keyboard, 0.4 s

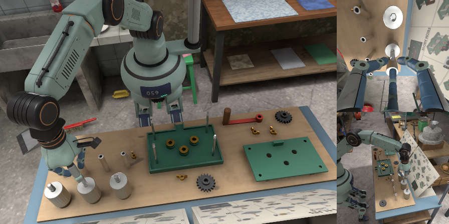R -307 608 348, 0 100 -1, -38 -1 -92, 25, tips 0 -20 146, 17 10 147, -18 10 147. Base. Camera 795, -6 74 67, 100 8 0

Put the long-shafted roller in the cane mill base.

> f31 e2
